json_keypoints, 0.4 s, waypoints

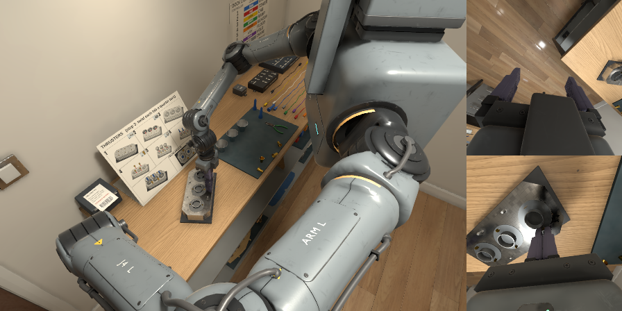R 399 -155 62, 0 0 -100, -40 -92 0, 5. L 481 374 269, 0 0 -100, 0 -100 0, 94. Base. Camera 249 529 951, 5 -67 -74, -100 -7 0
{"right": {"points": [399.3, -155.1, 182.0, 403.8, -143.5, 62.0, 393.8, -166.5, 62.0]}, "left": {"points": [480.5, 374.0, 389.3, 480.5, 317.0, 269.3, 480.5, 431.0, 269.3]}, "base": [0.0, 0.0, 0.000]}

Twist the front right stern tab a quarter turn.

{"right": {"points": [398.5, -157.3, 181.9, 399.8, -147.3, 61.9, 397.1, -167.5, 62.0]}, "left": {"points": [480.4, 374.0, 389.3, 480.5, 316.9, 269.3, 480.4, 430.9, 269.3]}, "base": [0.2, 0.2, 0.000]}
